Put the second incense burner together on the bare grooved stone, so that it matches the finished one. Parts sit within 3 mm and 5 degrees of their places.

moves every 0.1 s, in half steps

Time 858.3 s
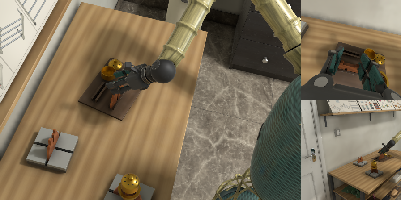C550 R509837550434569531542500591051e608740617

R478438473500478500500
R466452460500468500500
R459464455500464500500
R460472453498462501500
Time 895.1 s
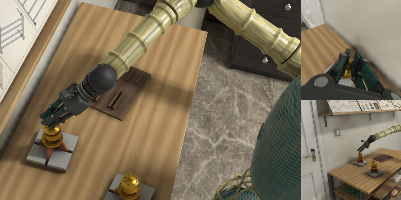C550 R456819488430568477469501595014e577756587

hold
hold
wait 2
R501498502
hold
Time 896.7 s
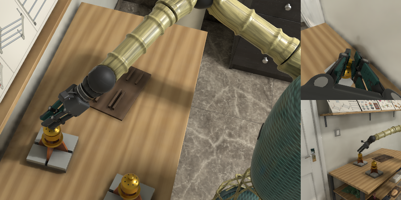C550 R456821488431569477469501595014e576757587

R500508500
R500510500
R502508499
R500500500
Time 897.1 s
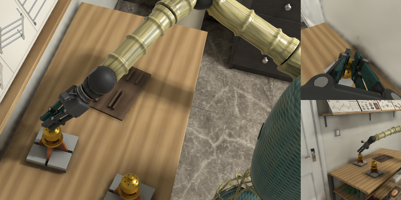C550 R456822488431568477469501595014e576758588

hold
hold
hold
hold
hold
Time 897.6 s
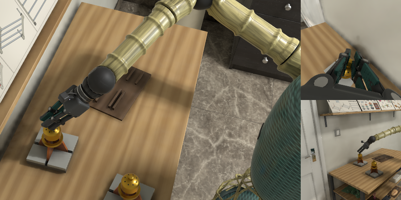C550 R456822488431569477469501595014e576758588

R501500498500500500523
hold
hold
hold
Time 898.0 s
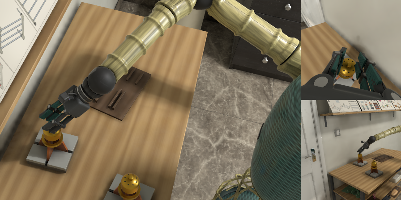C550 R456822488431569477469501595037e576758587

R500498500500500500513
R502480501
R507458502500500500520
R521438507
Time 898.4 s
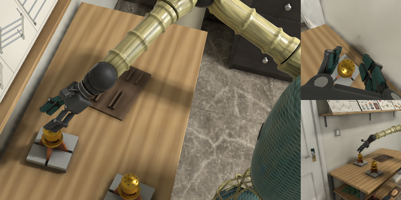C550 R458816488431569477469501595068e577756588

R537430513500500500522
R545430514
R545436514500500500511
R536452511
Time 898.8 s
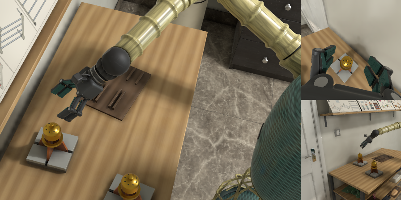C550 R467801492431568477470501595090e584746594

R525466508
R512482505
hold
R499500498
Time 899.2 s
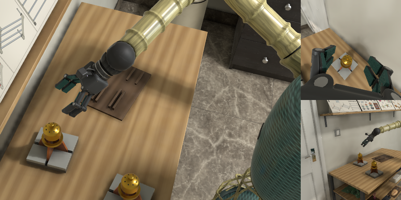C550 R469798492431569477470501595090e587743596

hold
hold
hold
hold
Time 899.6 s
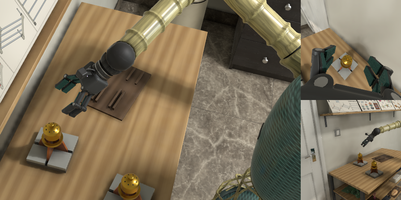C550 R469798492431569477470501595090e587743596

hold
hold
hold
hold
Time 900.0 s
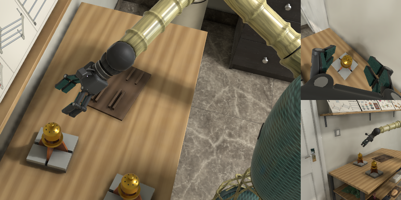C550 R469798492431569477469501595090e587743596

done
